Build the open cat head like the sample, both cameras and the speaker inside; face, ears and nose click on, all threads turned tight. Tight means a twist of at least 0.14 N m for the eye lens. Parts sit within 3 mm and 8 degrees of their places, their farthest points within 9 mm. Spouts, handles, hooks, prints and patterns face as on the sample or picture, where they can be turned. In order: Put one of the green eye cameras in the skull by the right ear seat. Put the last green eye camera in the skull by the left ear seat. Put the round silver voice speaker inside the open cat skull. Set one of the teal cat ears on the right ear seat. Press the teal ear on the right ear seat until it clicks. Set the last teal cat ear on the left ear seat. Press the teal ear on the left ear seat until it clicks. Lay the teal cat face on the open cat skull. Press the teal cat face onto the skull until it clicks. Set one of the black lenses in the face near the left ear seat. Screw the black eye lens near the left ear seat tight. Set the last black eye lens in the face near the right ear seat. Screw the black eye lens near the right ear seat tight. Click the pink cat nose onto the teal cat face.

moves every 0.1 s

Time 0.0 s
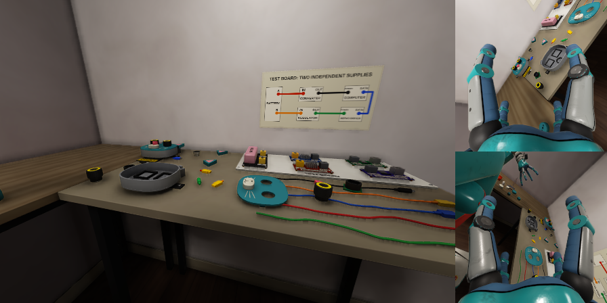C515 R546472267409519537540511591126t500427623i572500623m500572623r428500623e628518216 L397485310556535575580500440126t500573623i573500623m500427623r427500623e369532238 E521515

R500499500 L500499500
R500497499e501496498 L500497500
R500491499e505487494 L500491499e500493500
R500484499e506477492 L500484499e501486501
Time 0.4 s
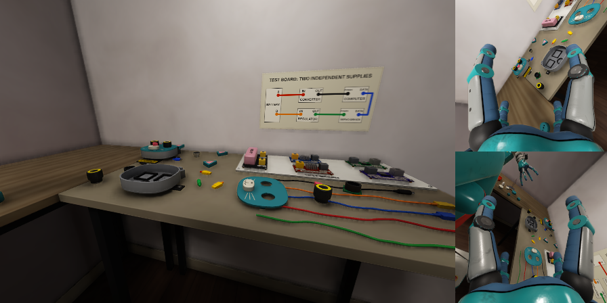C515 R546472266409519537540511591126t500427623i572500623m500572623r428500623e629517215 L397485310556535575580500440126t500573623i573500623m500427623r427500623e369532238 E521515

R500478500e506471493 L500478499e500480501
R499473500e506467495 L500473500e497476502
R499473500e505470497 L499474500e498477502
R500475500e503473497 L499475500e499478501
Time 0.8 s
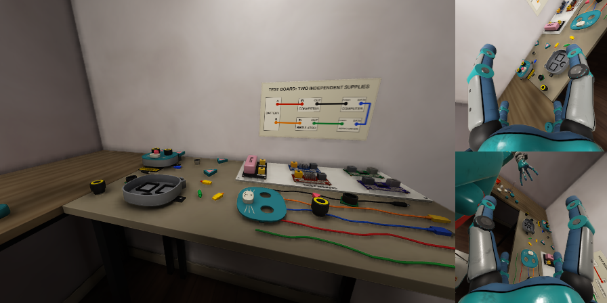C515 R545471267409519537540511591126t500427623i572500623m500572623r428500623e631513213 L397483310556535575580500440126t500573623i573500623m500427623r427500623e368532239 E521515

R500478499e502476495 L500478499e500480500
R500479499e502477495 L500479499e501481500
R500479499e501477496 L500479500e501480500
R500478500e501477496 L500478500e501480500
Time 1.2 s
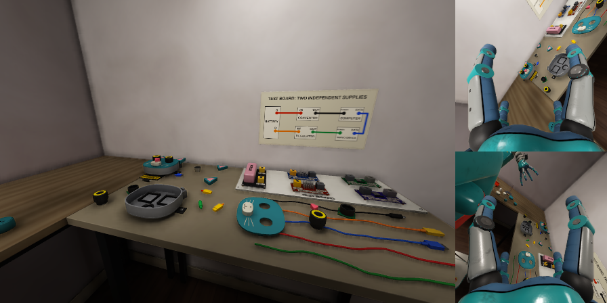C515 R546471267409519537540511591126t500427623i572500623m500572623r428500623e632512211 L397484310556535575580500440126t500573623i573500623m500427623r427500623e368532240 E521515

R500477500e502475496 L500477500e500479500
R500478500e502475496 L500478500e500479500
R500481500e502478495 L500481500e502482498
R500488500e501484493 L500488499e505488497
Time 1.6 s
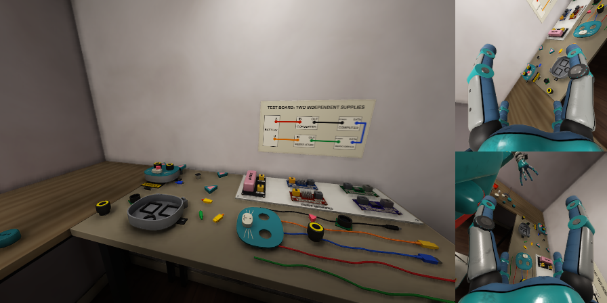C515 R546472267409519537540511591126t500427623i572500623m500572623r428500623e633510210 L397485311556535575580500440126t500573623i573500623m500427623r427500623e368532240 E521515

Re501492494 L500495499
hold
hold
hold
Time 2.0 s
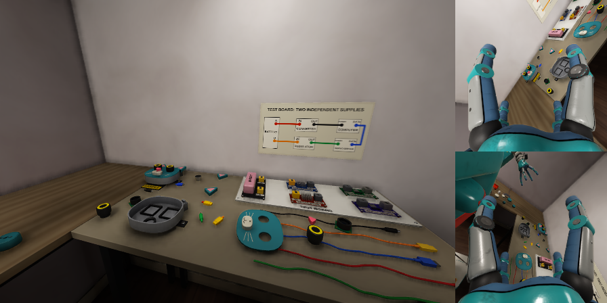C515 R546473267409519537540511591126t500427623i572500623m500572623r428500623e633510208 L397486311556535575580500440126t500573623i573500623m500427623r427500623e369533239 E521515

hold
B500500498
B500500486
B500500468
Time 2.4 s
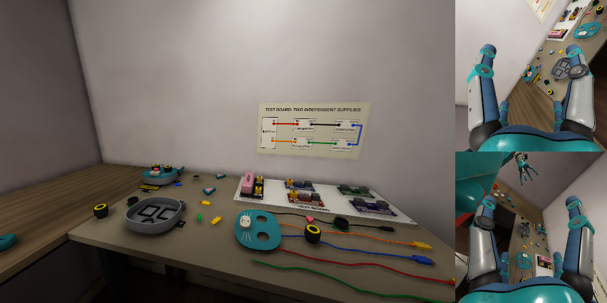C515 R546473267409519537540511591126t500427623i572500623m500572623r428500623e633510210 L397486310556535575580500440126t500573623i573500623m500427623r427500623e369533238 E521515

L501499500 B500500451
L501499501 B500499444
R501499499 B500498447
B500498460
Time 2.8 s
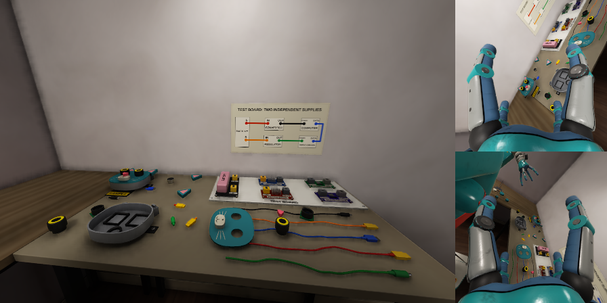C515 R546473266409519537540511591126t500427623i572500623m500572623r428500623e633510210 L398486311556535575580500440126t500573623i573500623m500427623r427500623e369533238 E521515

R499498500 B501497478
B508496485
R500499501 B521495477
B535495467
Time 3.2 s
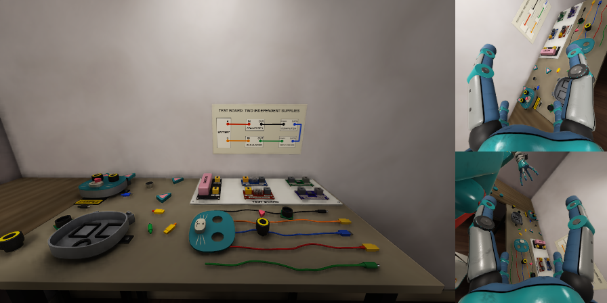C515 R546473267409519538540511591126t500427623i572500623m500572623r428500623e633510210 L398486311556535575580500440126t500573623i573500623m500427623r427500623e368533236 E521515

B546497464
L500499502 B553498455
B554497447
B548497451
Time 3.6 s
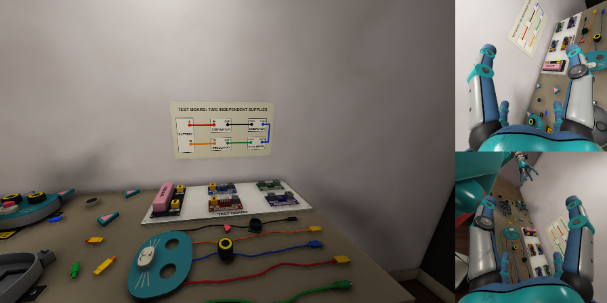C515 R546473267409519537540511591126t500427623i572500623m500572623r428500623e632509209 L398485311556535575580500440126t500573623i573500623m500427623r427500623e368532233 E521515

B538497463
B523496487
L497498496
L497497492
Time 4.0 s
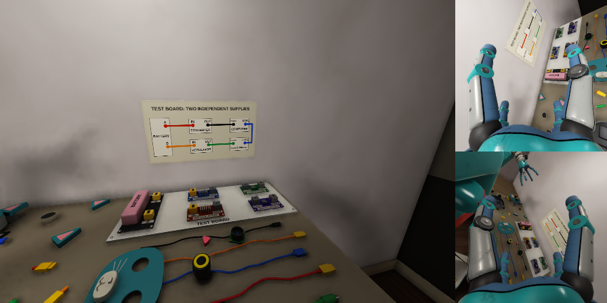C515 R546473267409519537540511591126t500427623i572500623m500572623r428500623e633509207 L397485311556535575580500440126t500573623i573500623m500427623r427500623e369532240 E521515

hold
hold
hold
hold
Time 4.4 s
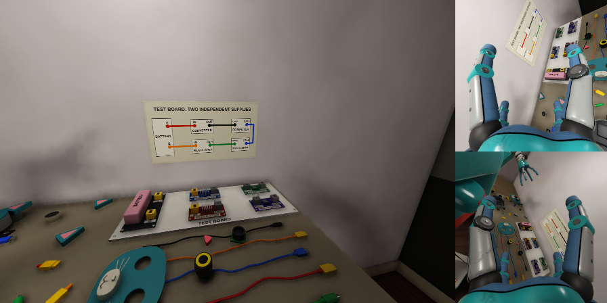C515 R546473267409519537540511591126t500427623i572500623m500572623r428500623e633509208 L397485310556535575580500440126t500573623i573500623m500427623r427500623e369532239 E521515

hold
hold
hold
hold
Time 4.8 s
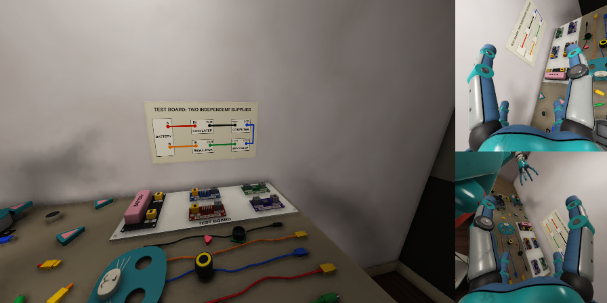C515 R546473267409519537540511591126t500427623i572500623m500572623r428500623e633509208 L397485310556535575580500440126t500573623i573500623m500427623r427500623e369532239 E521515

B500500500 E505502
E527512
E559526
E591540
